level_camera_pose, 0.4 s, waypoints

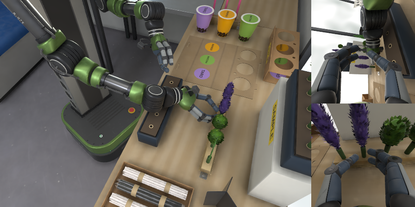R 199 693 472, 87 34 -34, -37 0 -93, 21, tips 0 -19 145, 12 18 147, -12 18 147. L 27 587 614, 26 10 -96, -11 99 8, 20, tips 0 19 145, 12 -18 147, -12 -18 146. Base. Camera 1524, -2 80 60, 100 3 0
R550673368587534466463500407021t500500500i500500500m500500500 L507647403526510404489599508020t500500500i500500500m500500500 B500500500

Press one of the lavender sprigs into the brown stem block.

R552673367587534466463500407021t500500499 L503650405532507406479598501020t500501500i500500499m500500499
